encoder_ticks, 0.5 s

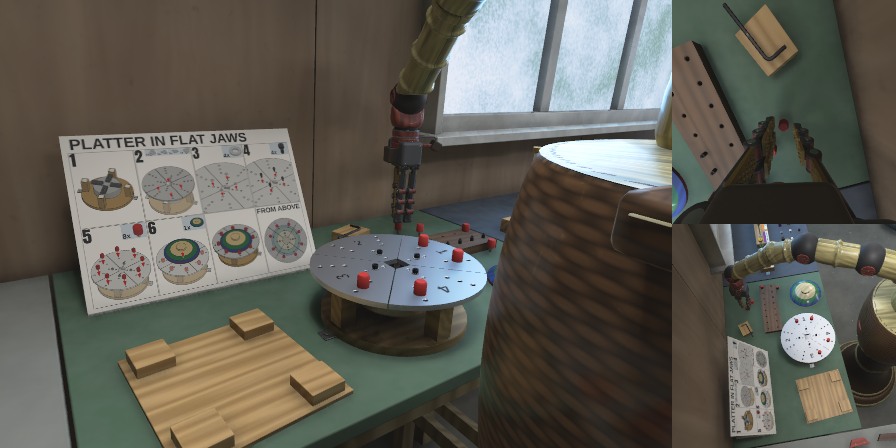R joints 16 81 -3 52 0 51 -96, 799 -219 876, -1 1 -100, 98 -17 -1, 28. Torso joints 412. Camera -98 412 1202, 85 -43 -32, -44 -90 3
2231,2967,2009,2636,2051,2633,952,28,412

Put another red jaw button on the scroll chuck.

2231,2980,2015,2629,2050,2613,953,28,412
